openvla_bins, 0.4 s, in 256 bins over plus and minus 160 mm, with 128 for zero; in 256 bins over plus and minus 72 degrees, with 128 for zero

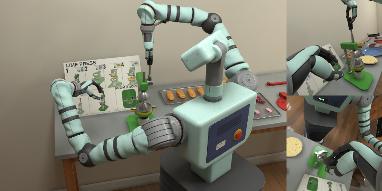R 32 -193 1550, 6 49 87, -10 87 -49, 25, tips 13 21 104, 18 58 105, 3 59 105. L -194 -5 1484, 62 56 55, -19 79 -59, 27, tips 12 -19 104, 18 -59 105, 4 -59 105. Base. Camera 1103, 0 -84 -54

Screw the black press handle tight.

127 128 128 128 205 178 31 128 128 128 128 128 128 128 128 128 128 128 128 128 128 128 86 128 128 128 128 128 128 128 128 128 128 128 128
